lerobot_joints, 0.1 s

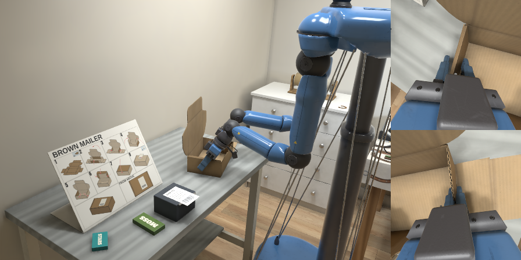R joints -22 1 98 -7 -73 16, 514 -69 820, 46 6 -89, 11 -99 -1, 7. L joints -19 -6 106 -25 -78 29, 491 172 842, 49 28 -83, 21 -96 -19, 31. Torso joints 703. Base. Camera -23 1484 1590, 36 -85 -38, -92 -40 3
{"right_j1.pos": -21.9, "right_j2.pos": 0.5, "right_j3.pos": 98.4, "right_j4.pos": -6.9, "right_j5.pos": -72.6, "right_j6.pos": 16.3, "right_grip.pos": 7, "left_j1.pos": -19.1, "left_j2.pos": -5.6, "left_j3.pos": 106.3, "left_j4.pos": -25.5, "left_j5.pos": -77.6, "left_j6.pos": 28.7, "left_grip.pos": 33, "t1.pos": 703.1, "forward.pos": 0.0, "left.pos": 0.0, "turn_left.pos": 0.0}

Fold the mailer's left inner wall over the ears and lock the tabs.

{"right_j1.pos": -22.3, "right_j2.pos": 0.2, "right_j3.pos": 97.0, "right_j4.pos": -8.0, "right_j5.pos": -70.6, "right_j6.pos": 17.2, "right_grip.pos": 0, "left_j1.pos": -19.1, "left_j2.pos": -5.2, "left_j3.pos": 104.6, "left_j4.pos": -27.2, "left_j5.pos": -77.2, "left_j6.pos": 29.7, "left_grip.pos": 26, "t1.pos": 702.1, "forward.pos": 0.0, "left.pos": -0.2, "turn_left.pos": 0.0}
